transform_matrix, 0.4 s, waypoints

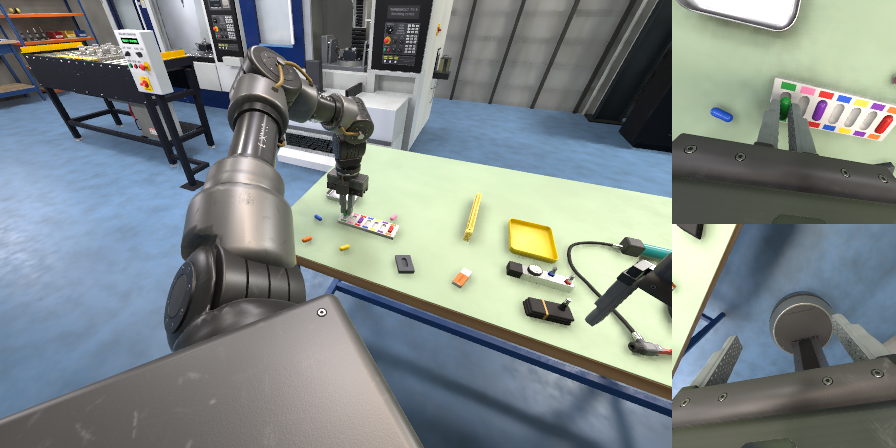R 454 52 236, 0 0 -100, 0 -100 0, 110. L 409 682 38, 0 0 -100, 62 -79 0, 12. Camera 87 78 528, 33 71 -62, 90 -43 0
right matrix: 1.000 -0.001 0.000 0.454 -0.001 -1.000 -0.001 0.052 0.000 0.001 -1.000 0.236; gripper: 0.110
left matrix: 0.785 0.619 -0.001 0.409 0.619 -0.785 0.001 0.682 0.000 -0.001 -1.000 0.038; gripper: 0.012

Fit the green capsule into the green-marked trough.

left matrix: 0.785 0.619 -0.001 0.408 0.619 -0.785 0.001 0.682 0.000 -0.002 -1.000 0.025; gripper: 0.009
